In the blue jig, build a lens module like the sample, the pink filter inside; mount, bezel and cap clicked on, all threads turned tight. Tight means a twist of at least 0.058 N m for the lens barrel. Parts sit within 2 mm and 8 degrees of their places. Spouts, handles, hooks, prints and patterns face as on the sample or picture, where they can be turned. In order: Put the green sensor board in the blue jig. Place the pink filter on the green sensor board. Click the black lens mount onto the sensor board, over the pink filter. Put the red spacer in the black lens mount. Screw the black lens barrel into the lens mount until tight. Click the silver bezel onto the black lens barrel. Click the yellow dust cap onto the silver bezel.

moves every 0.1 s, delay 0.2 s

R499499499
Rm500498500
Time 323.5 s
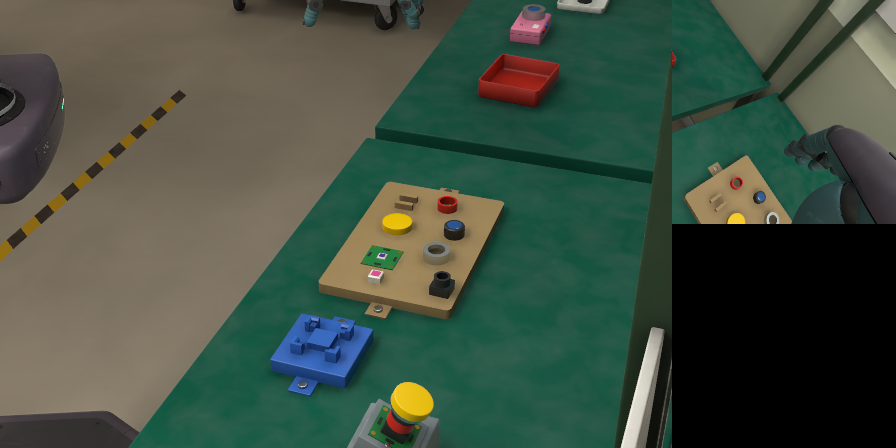C533 R500627556500600500600500506096t515488623i521606624m504606625r487607622l472604602e391541552

Ri498500500m500481499r500489501l500498501
Ri496500500m500456485r500458494l502476507
Ri495500500m502444462r502436467l506446496
Rm502457456r503448447l507438468
Ri498500500m502481467r502476454l504461454
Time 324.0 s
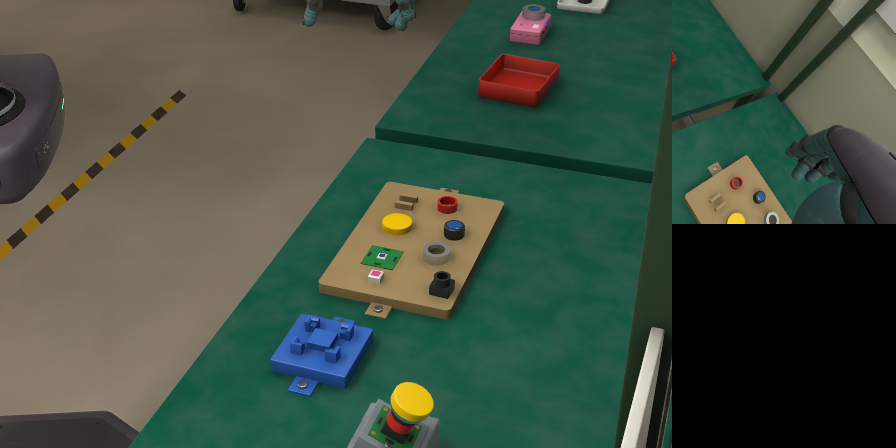C533 R500626555500600500600500506087t515488623i518605624m504574618r487579621l473591608e391541552

Rr501496475l502487462
Rm500499493r500500493l500501484
Rt500501500i499499500m500500496r500500496l501500495
R499504497500501500500t500511501i499489501l501500497
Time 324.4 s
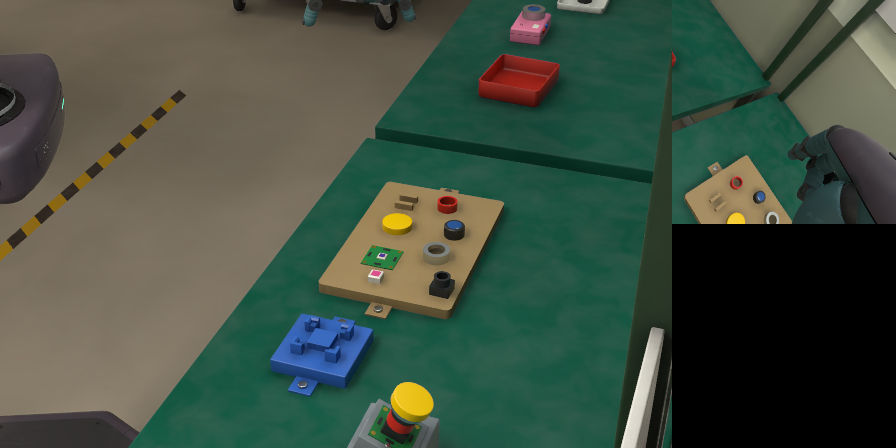C533 R500626555500600500600500506072t515488623i516605624m506544578r490540569l478539563e391541552

R500511492500502500500t500512501r500500499
R502522484500505500500t500514499i500485496l500500499
R504533477500507500500t500512494i500487489
R505543471500510500500t500513486i501486483
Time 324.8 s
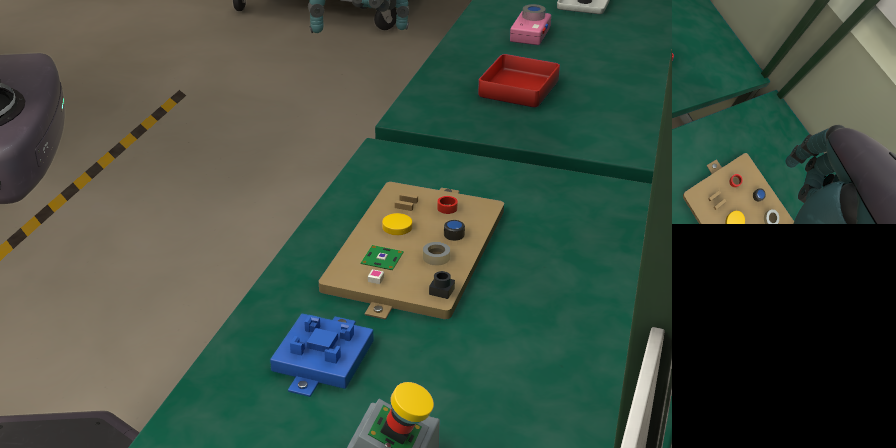C533 R500629554500600500600500504056t515498624i515595625m506544575r490540566l479539560e392541552

R505549468500512500500t500511484i501490486
R506551467501513500500t500504491i501497493
R505553467501514500500t500502496i500501500
R505554468500514500500t501508498i501494499m500500498r500500498l500500499
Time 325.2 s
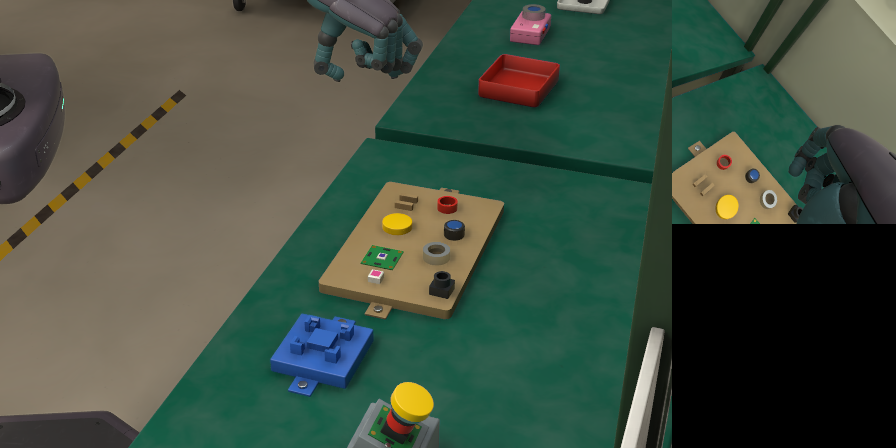C533 R502645544499600500600501491032t516514610i516577608m506544575r490540566l479539560e400543550

R505554469500514499500t500502499i500499500m500500499r500501500l501500500
R504551473499513499500t500508499i501492497m500500498r500500499l501500499
R503547477500512500500t500499499i500502500m500500501r500500501l501500500
R502539484500509500500
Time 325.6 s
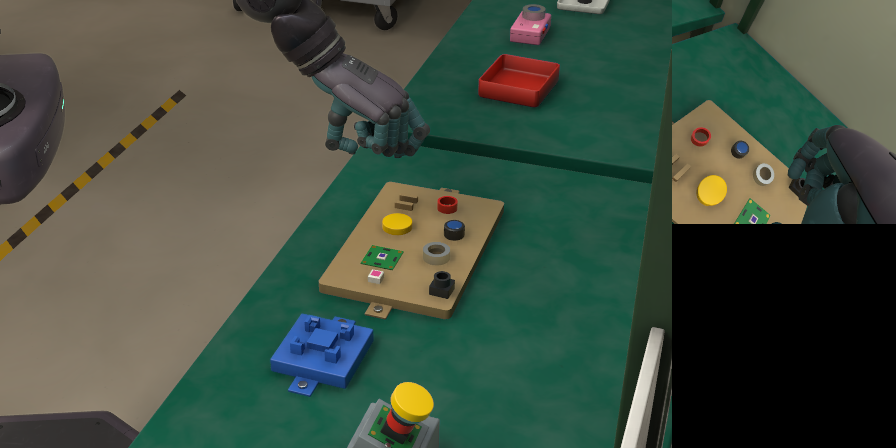C533 R504664532499600501597501474026t516518608i516575608m506544573r490540565l479539559e415548549

R501529489500507500500
R500518495
R499508498
R499502499
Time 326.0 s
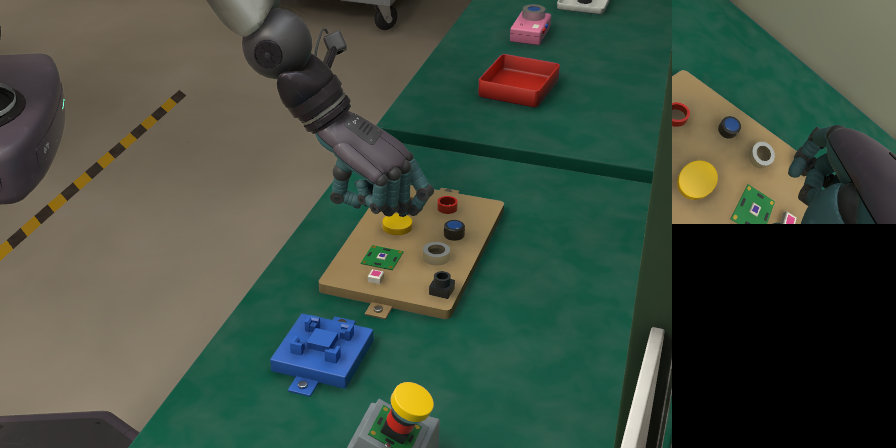C533 R505678527499600501593501463027t516518607i516576607m506544574r490540566l479539559e428555551

hold
hold
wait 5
R499503499
R500508499499500499500
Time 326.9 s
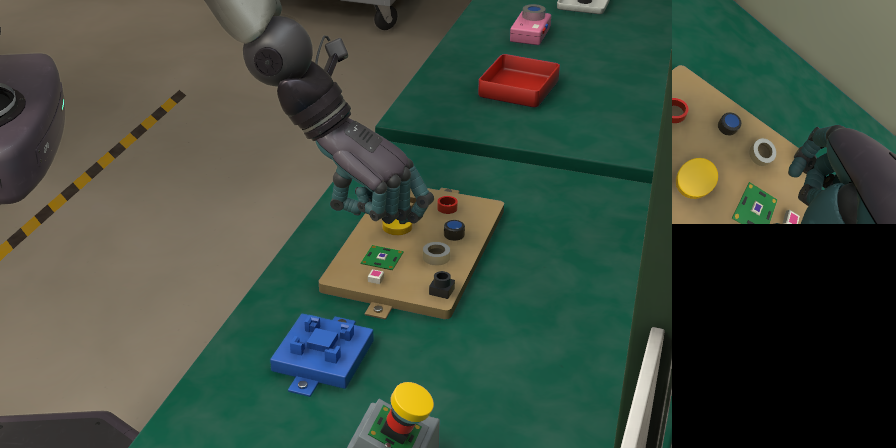C533 R505679526499600501593501463027t516518607i516576607m506544574r490540566l479539559e429556551

R501514499
R501518499
R500520500
R499520500
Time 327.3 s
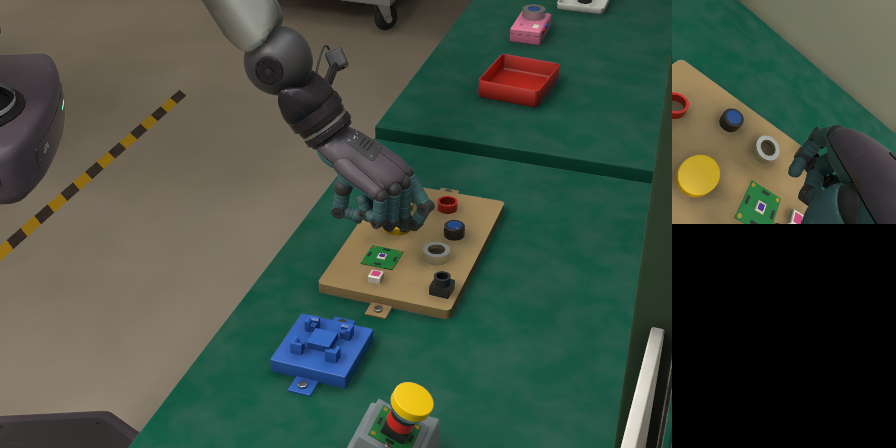C533 R505683526500600500593500463027t516518607i516576607m506544574r490540566l479539559e432558552

R499518500
R499515499
R500512499
R499509499
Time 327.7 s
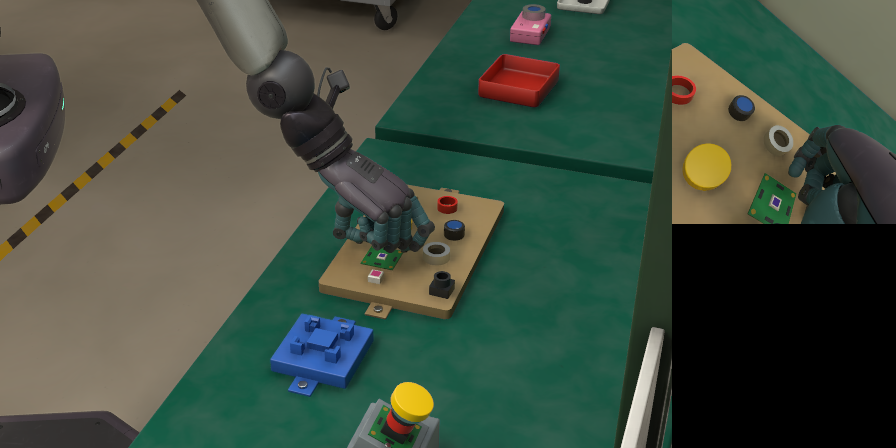C533 R505690526500600500593500463027t516518607i516576607m506544574r490540566l479539559e437562551

R499506500
R499504500
hold
hold
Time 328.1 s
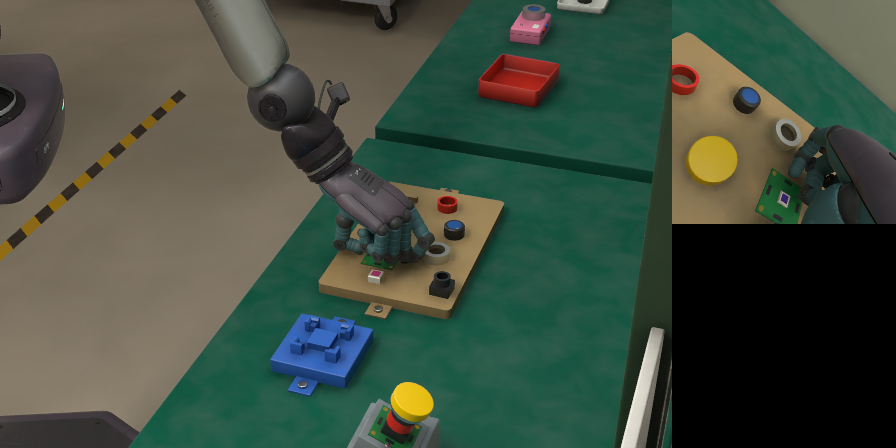C533 R505693526500600500593500463027t516518607i516576607m506544574r490540566l479539559e439564550

Rt501505500i500495501
hold
Rt501505500
Ri500495500
Rt499499499i500498499
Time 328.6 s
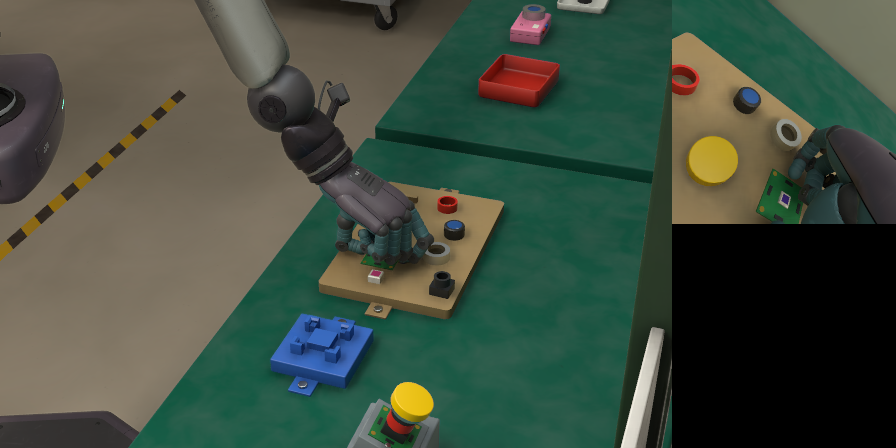C533 R505694526500600500593500463023t517521607i517573607m506544574r490540566l479539559e440565550

Rt500502499i501495499m500500497r500500498l500500498
Rt500506498i501493498r500500497l500500497
Ri501494498m500500497
Rt501508498i501492498m500500497r500500497l501500497
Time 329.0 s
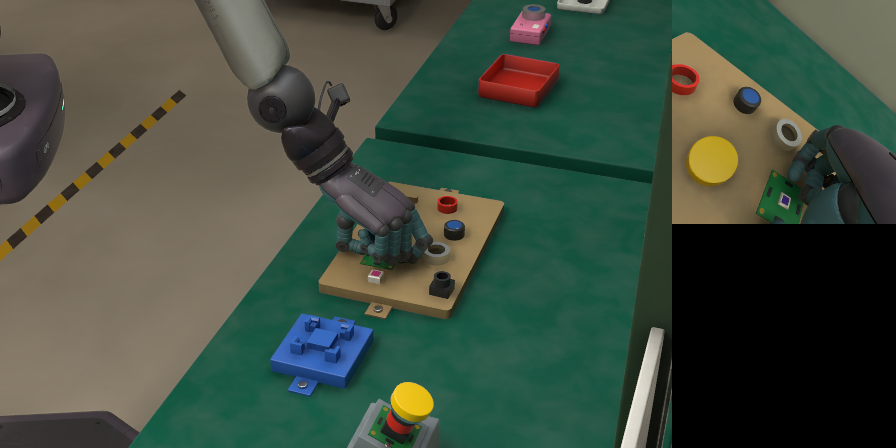C533 R505694526500600500593500463023t516520606i517572607m506544573r490540565l479539558e440565550

R499497500m500500497r500500497
R499492500m500500497l501501498
R499486500m500500497r500500497l500500498
R499481498
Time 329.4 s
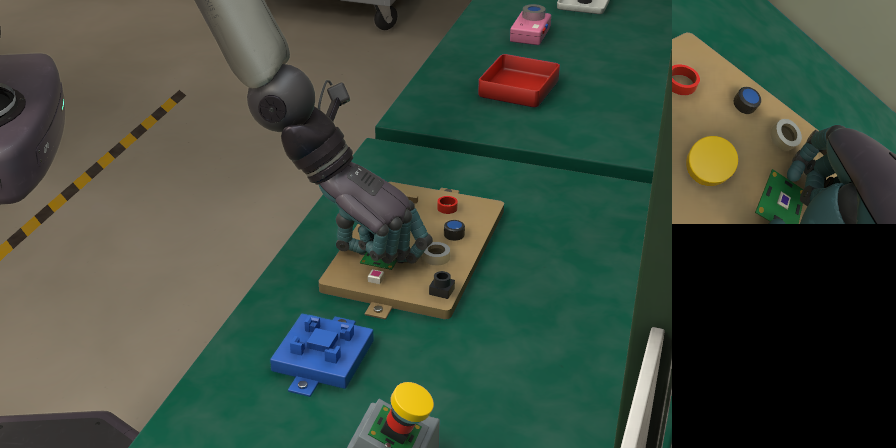C533 R505693526500600500593500463022t517521607i517572608m506544569r490540561l479539555e440565550

R496480492m501500497r500501497l500500498
R493483483
R488487470m500500497
R484490459r500501499l500501499
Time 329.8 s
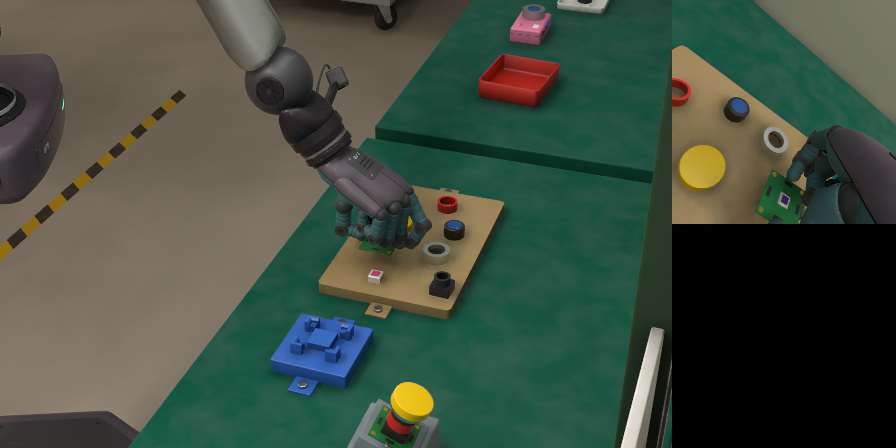C533 R505687525500600500593500463022t517521607i517572608m506544566r490540558l479539553e436561550

R481493450
R479495446m500501499r499501499l500501499
R478498445
R479501446
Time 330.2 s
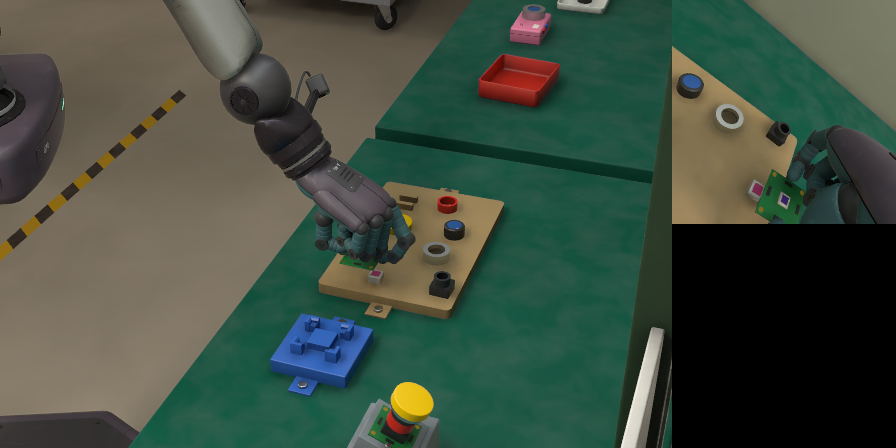C533 R499684510500600500593500463022t517521607i517572608m506544564r490541557l479540552e429558537

R481503450t499507498r500501499l500501499
R484506457
R487507469
R491509481
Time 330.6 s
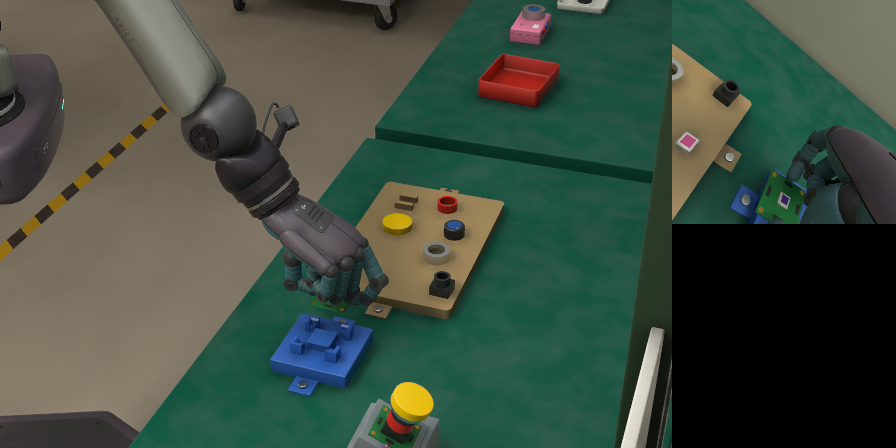C533 R491684491500600500593500463023t517521607i517572608m506545563r490542556l478541551e420559518

R496506491
hold
R499500500
hold
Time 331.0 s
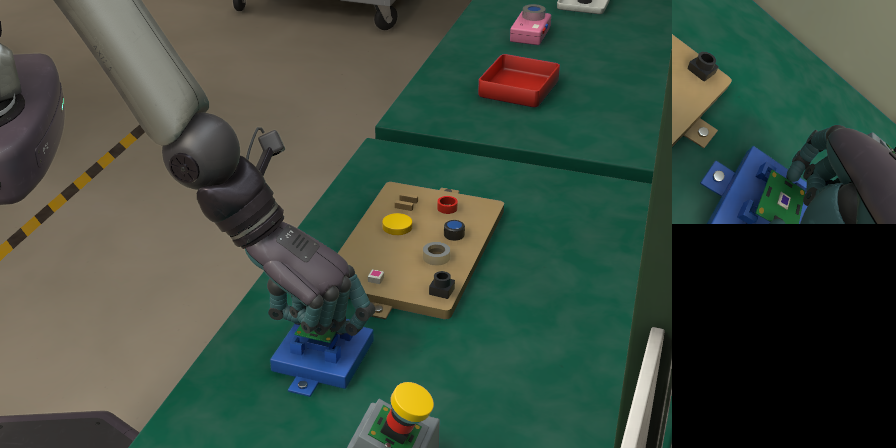C533 R488687485500600500593500463023t516521607i517572608m506545563r490542556l478542551e416562509

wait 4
R499499501
hold
hold
R500501500500501500500
R501503500
R501505500
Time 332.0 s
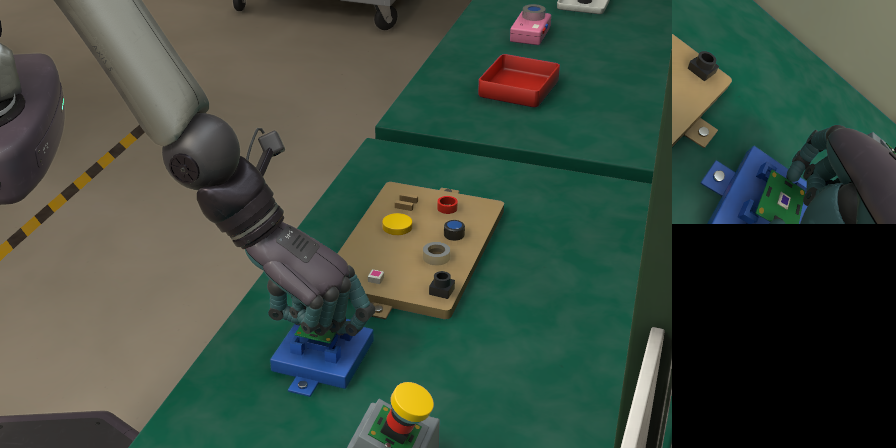C533 R488687485500600500593500463023t516521607i517572608m506545563r490542556l478542551e416562509

R500506500
R499505500
R499504500
hold
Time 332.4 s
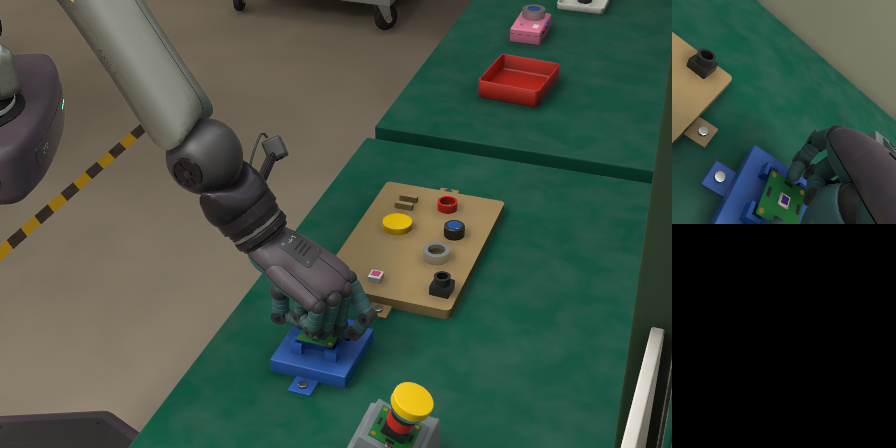C533 R488689485500600500593500462023t516521607i517572608m506545563r490542556l478542551e417563509

hold
hold
Rt501506498i501494498r500501500
Rt500502499i500498499r500501500
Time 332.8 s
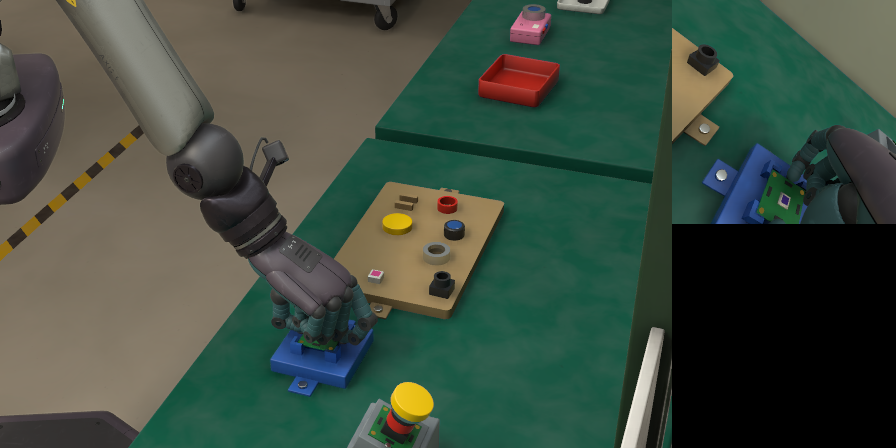C533 R488690484500600500593500462023t517521607i517572608m506545563r490543556l478542551e418564509

Rt500499500i500501500r500499500
Rt499496500i499503500r500499500
Rt498495500i499504500
Rt500497500i500504500m500499503r500499502l500499501
Ri500502500m500499507r500499506l500499503
Rt501501500m500498507r500500505l501497504
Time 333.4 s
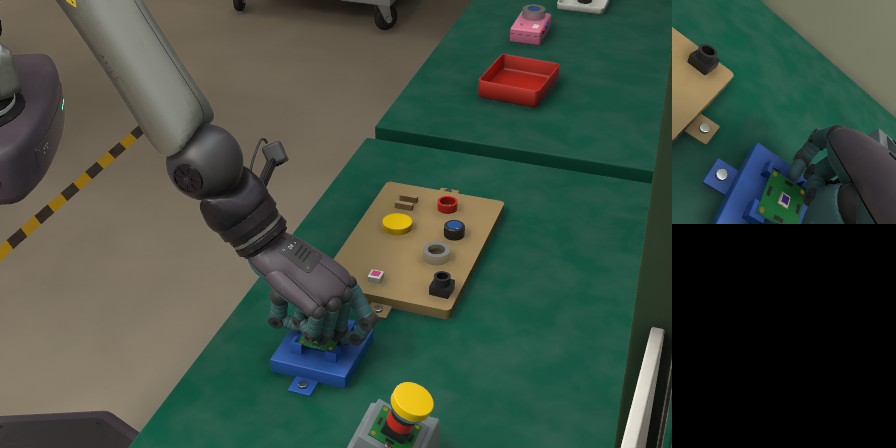C533 R488690484500600500593500462028t515517607i516575608m506545563r490542556l478542551e418564509

Rm500499507r500499503l501499506
Rm500500505r500500502l501499503
Rr500500502l500500502
Rr500500502l500500502
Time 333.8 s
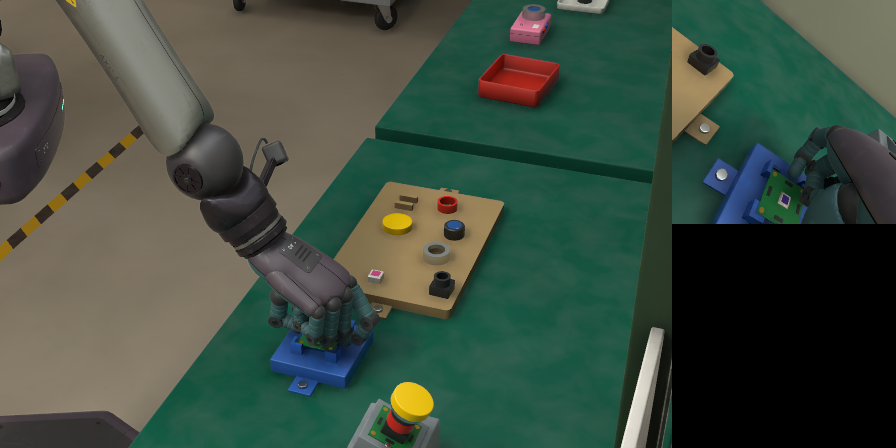C533 R488690484500600500593500462027t516517607i516576608m506543571r490541561l479539556e418564509

R499498501m500500501r500500502
R500494502r500500502
R501489504r500500502l500500502
R504486512
R508486522r500499501
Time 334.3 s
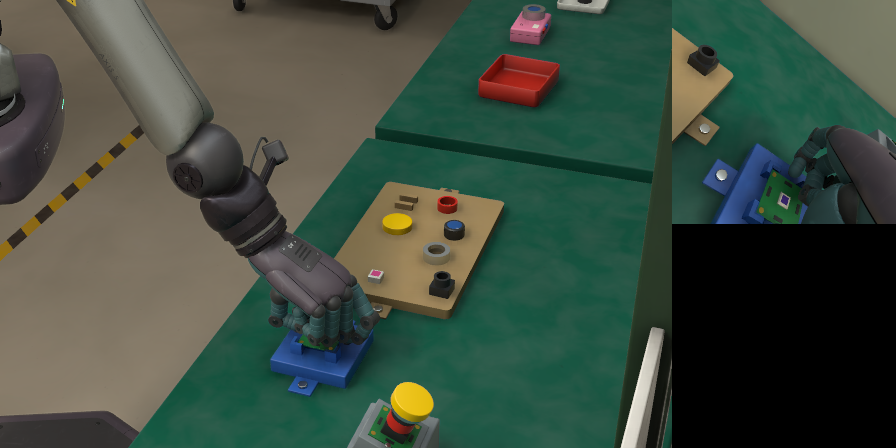C533 R488690485500600500593500462027t516518607i516576608m506543574r490541564l478539558e418563509

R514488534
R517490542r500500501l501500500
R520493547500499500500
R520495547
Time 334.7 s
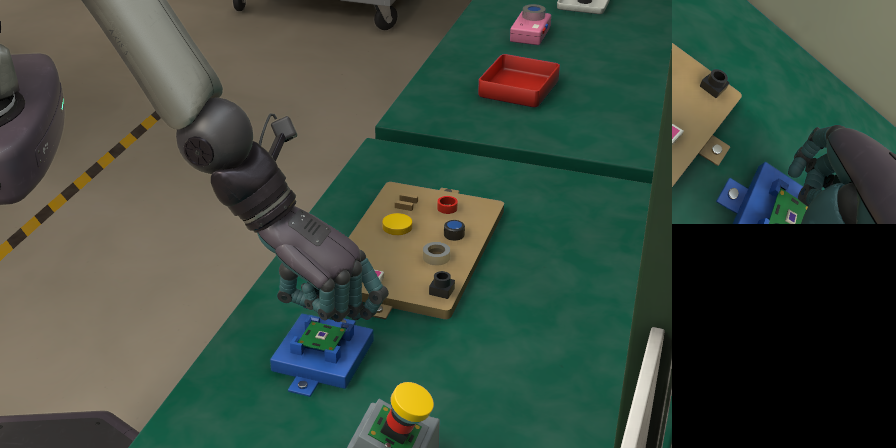C533 R492685491500600501593500462027t516518607i516576608m506543574r490540566l478539560e420560516

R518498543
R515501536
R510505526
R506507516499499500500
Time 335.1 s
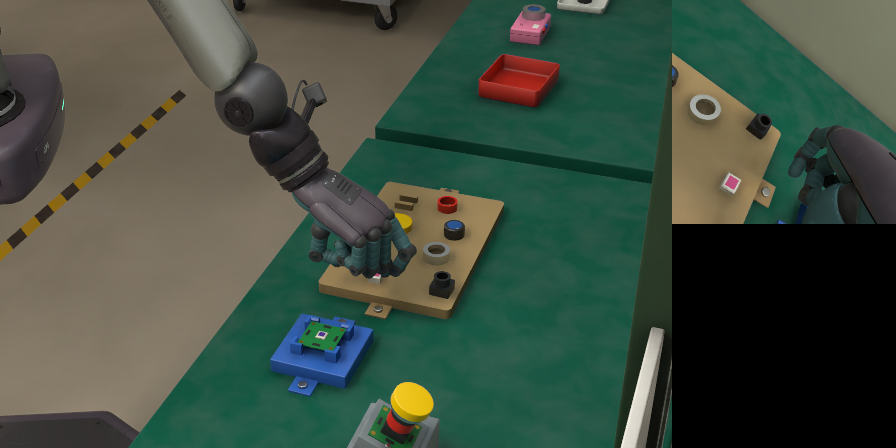C533 R500683507500600501593500463027t516518607i516576608m506543574r490540566l479539560e428558532

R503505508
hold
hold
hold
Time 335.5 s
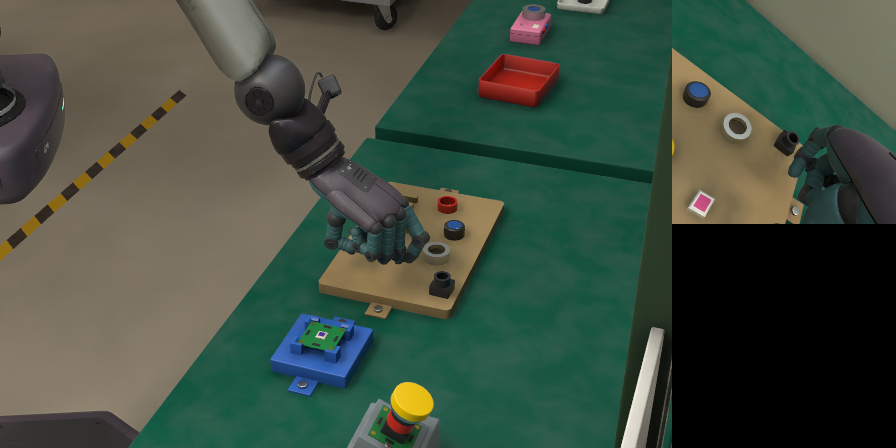C533 R503686515500600500593500464027t516518607i516576608m506543574r490540566l479539560e432560540

R498499505
R497498512
R496498522
R495498529
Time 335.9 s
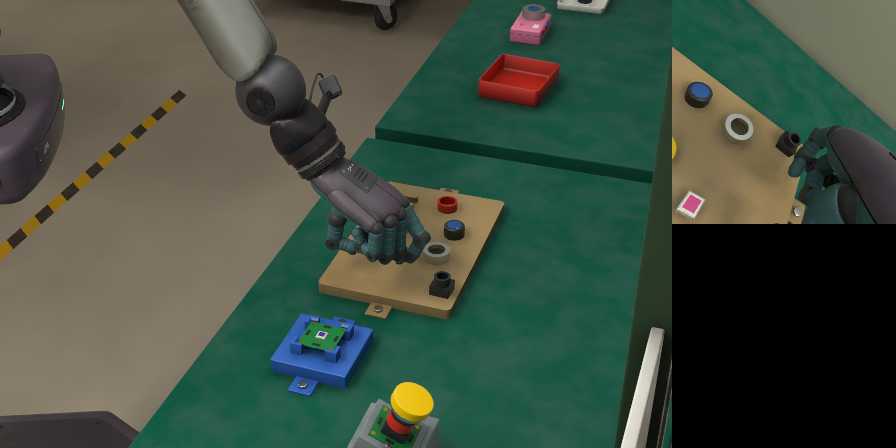C533 R503686515500600500593500464027t516518607i516576608m506543574r490540566l479539560e432560540

R495499533500499500500
R495500531
R495501525
R497501517
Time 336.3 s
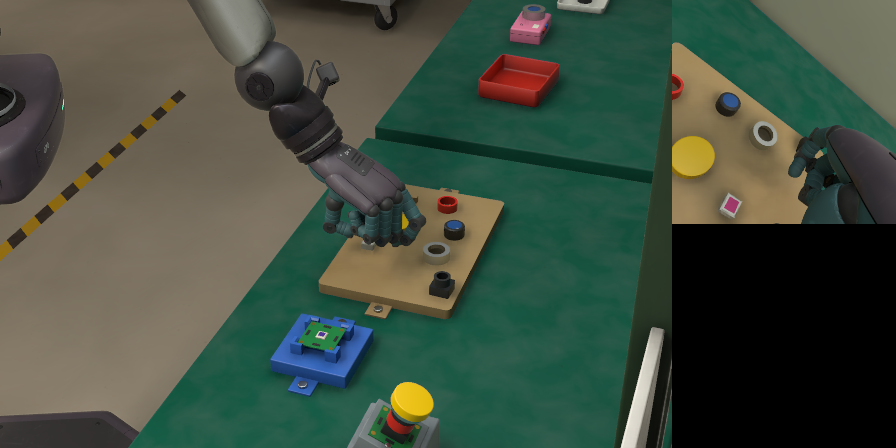C533 R502685525500600500593500464027t516518607i516576608m506543574r490540566l479539560e433559549

R498500509
hold
hold
hold
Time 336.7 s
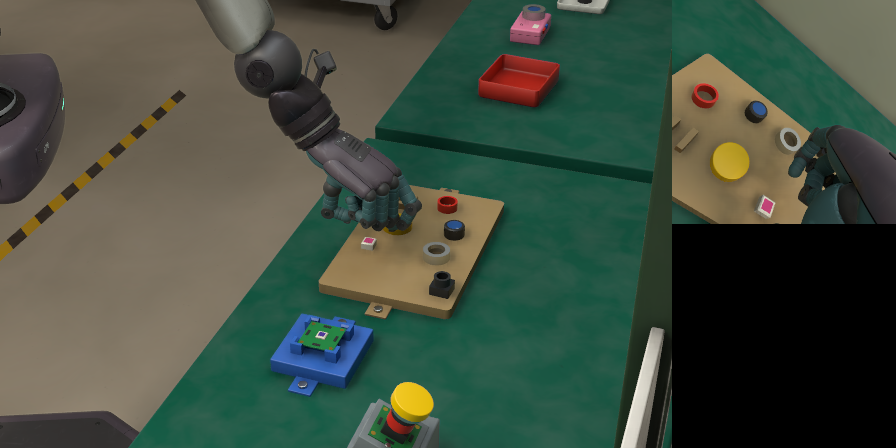C533 R502686532500600500594500465027t516518607i516576608m506543574r490540566l479539560e433559557

hold
hold
hold
R500500499
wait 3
R499504500501499499500t500505500i500495500
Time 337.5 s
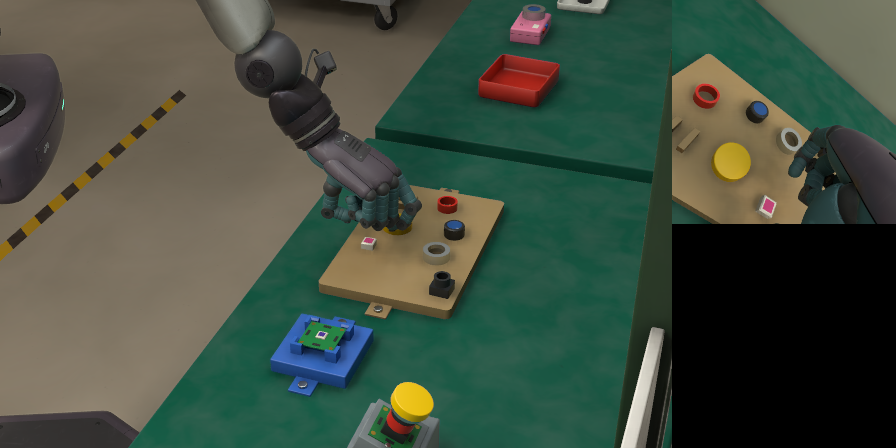C533 R502686532500600500594500465027t516518607i516576608m506543574r490540566l479539560e433559557

R498509500
R498513499i501495500
R499514500500500500500i501495500
R499512500t501501500i501495500
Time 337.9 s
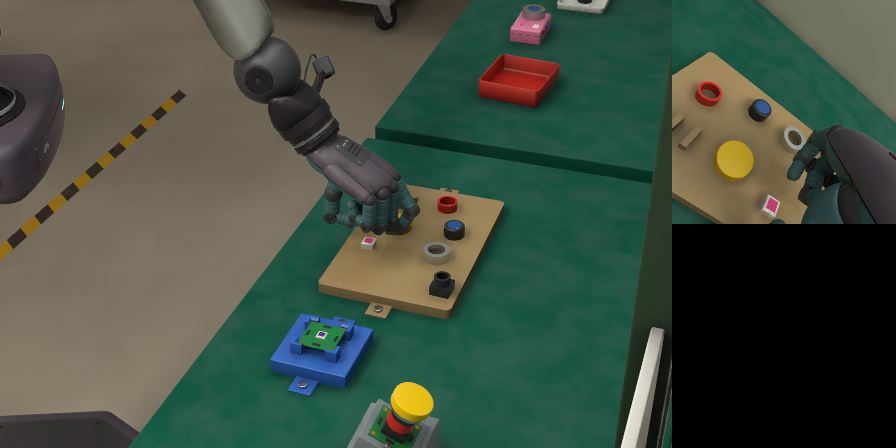C533 R502688532500600500594500465021t516521607i517572608m506543574r490540566l479539560e434559555

R499509500
R499507499t500499499i500498499
R500505499t500503499i500496499m500500498r500500498l500500498
Rt500501500i500499500m500501500r499500500l500500499
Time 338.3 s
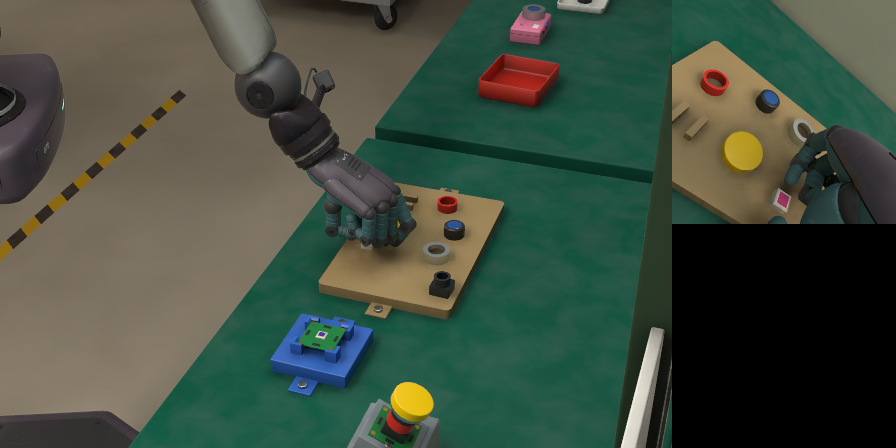C533 R502692532500600500594500465017t517523607i518567608m506543574r490540566l479539560e437562555

R499501500t500503499i500497499m500500499r500500499
Rt501503500i500502500m500500501r500500501l500500501
Rt500503500
hold
Rt500504500i500496501
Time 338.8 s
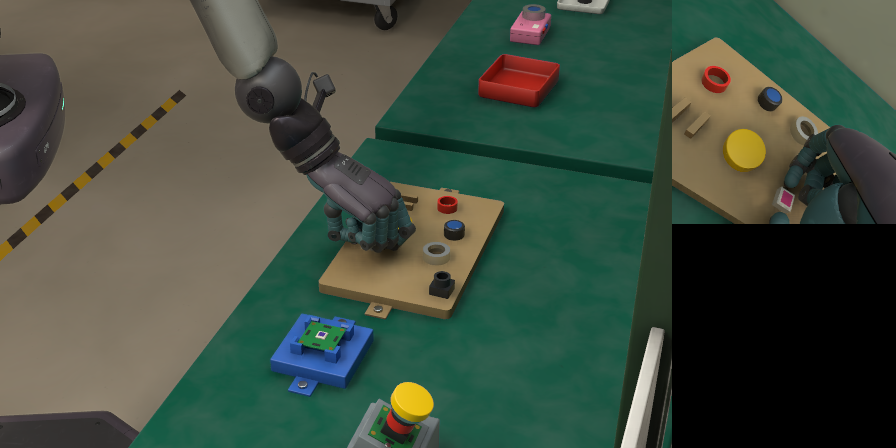C533 R502693532500600500594500465013t517526606i518565607m506543573r490540566l479539559e438563555

Rt500505500
hold
Ri501495500
Rt500502500i501495500
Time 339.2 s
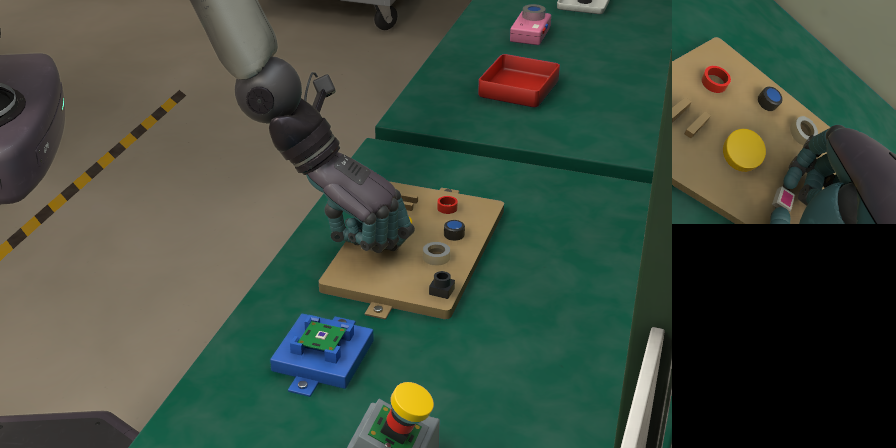C533 R502693532500600500594500465008t517531606i518563608m506543574r490540566l479539560e438563555

Ri500495500
Rt500499499i500499499
Rt501501498i501498498m500500499r500500499l500500499
Rt501504498i501496497m500500497r500500497l500500497
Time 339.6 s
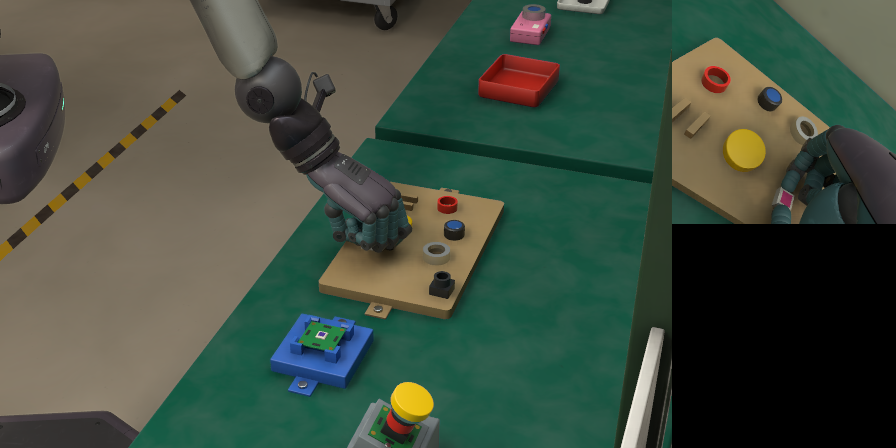C533 R502693532500600500594500465004t517532607i518559609m506543574r490540566l479539560e438563555

Rt501505498i501495497l501500497
R499498500t500506498i500494497m500500497r500500497
R499494500m500500497r500500497l501501498
R499488499m500500497l501500498
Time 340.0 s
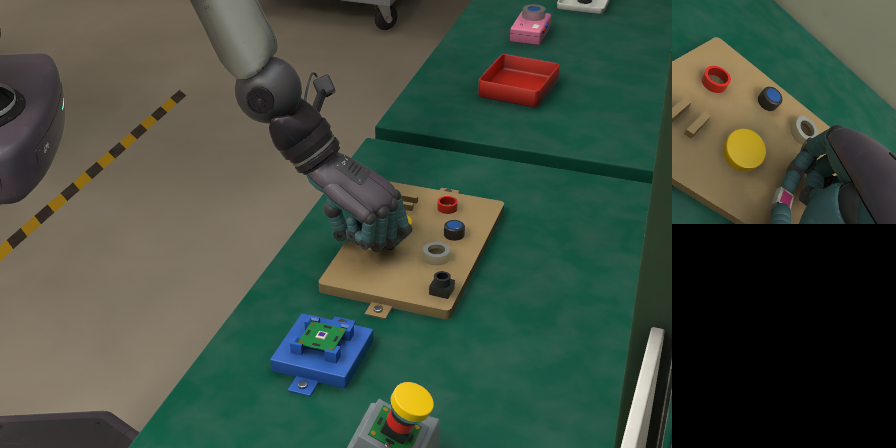C533 R502693532500600500594500465004t518533606i519559607m506543571r490540563l479539557e438563555

R499483498i501493497m500500497r500500497l500500498
R498481494m500500497r500500497l500500498
R496483484
R493486472m500500497r500501497l500501498
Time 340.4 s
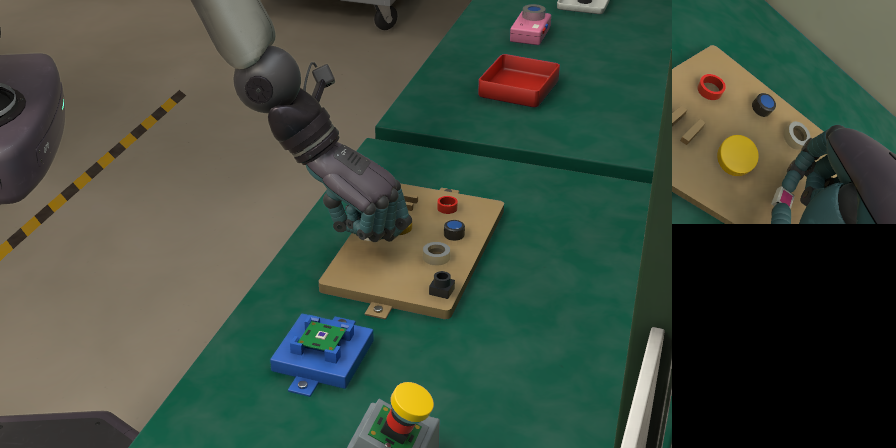C533 R502689532501600500594500465003t518533606i518559608m506544568r490540560l479540555e436561555

R490489458
R488492449
R486495443500501500500m500501498r499501499l500501499
R486497442
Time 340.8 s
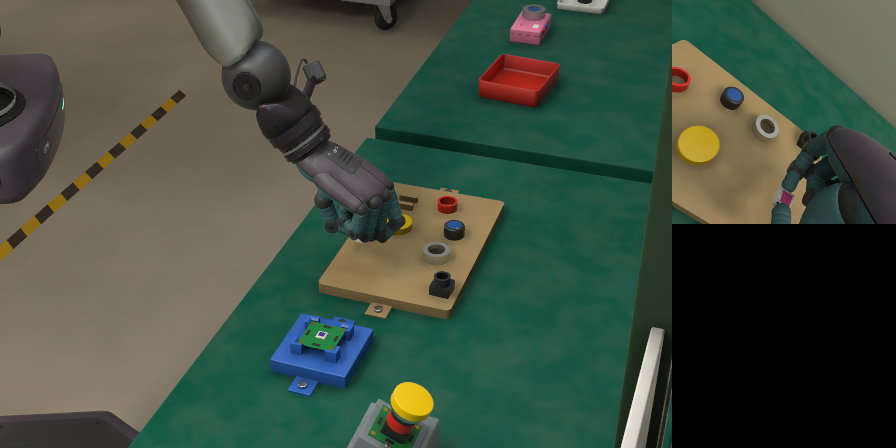C533 R499685521500600500594500465003t518533606i518559608m506544564r491541557l479541552e430557546

R486499442
R486501443r500501499l500501499
R487503448
R488506455500501500500
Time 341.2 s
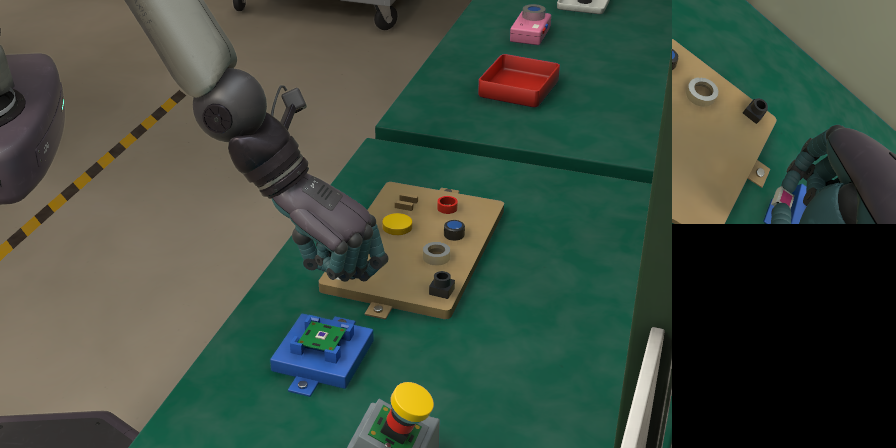C533 R493684501500600500594500465004t518533606i518559608m506545563r490542557l478541552e423557527

R492507467
R494509479
R497506490
hold
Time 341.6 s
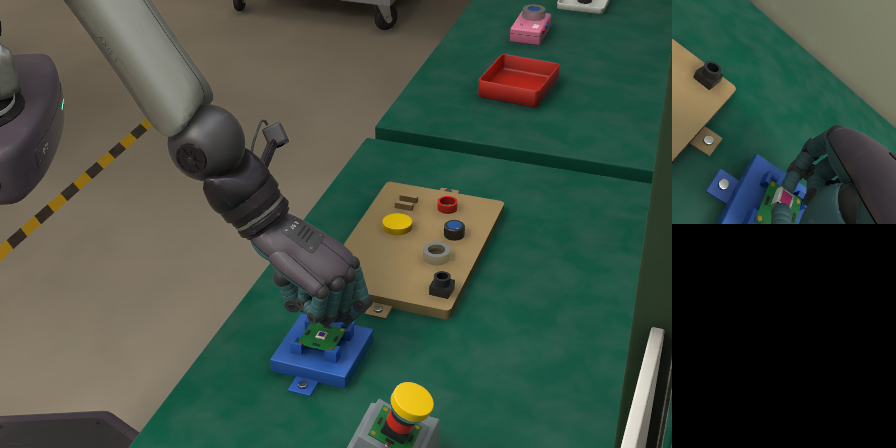C533 R489686486500600500593500464004t518533606i518559608m506545563r490542556l478542551e416561511

R499500500
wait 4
R499499501
hold
hold
R499500501500499500500
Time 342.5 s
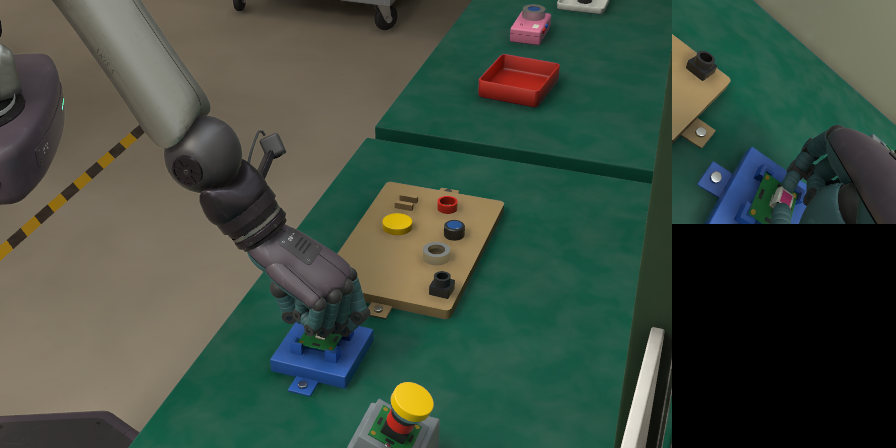C533 R488688484500600500593500464004t518533606i518559608m506545563r490542556l478542551e416563508

R499502501500497500500
R498504500
R498505500
R499504500
R499503501
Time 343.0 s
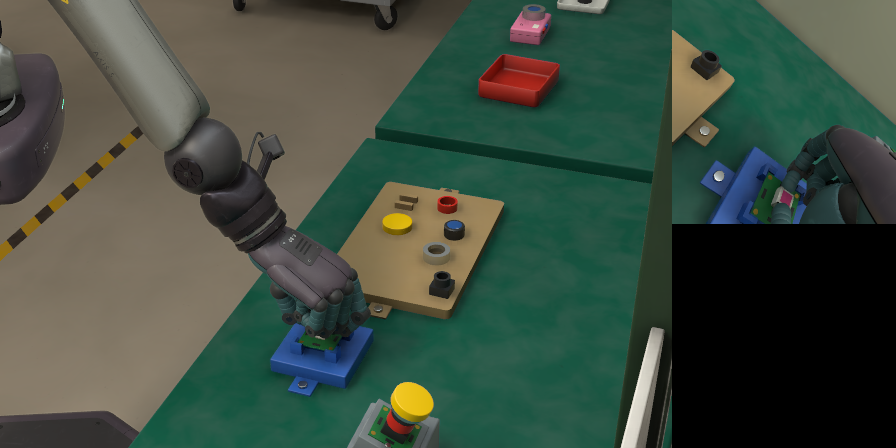C533 R488688484500600500594500466004t518533606i518559608m506545563r490542556l478542551e415563507

R499502500
hold
hold
Rt499504498i501495497r500501500
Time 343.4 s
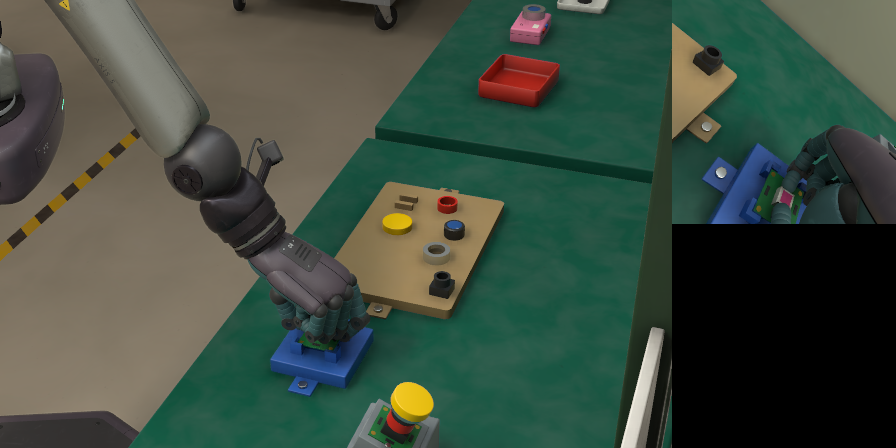C533 R488690484500600500594500466004t518533606i518559608m506545563r490542556l478542551e416564506

Rt500501499i501498499r500501500
Rt500499500i500501500r500499500
Rt500496500i499503500r500499500
Rt500494500i499505500
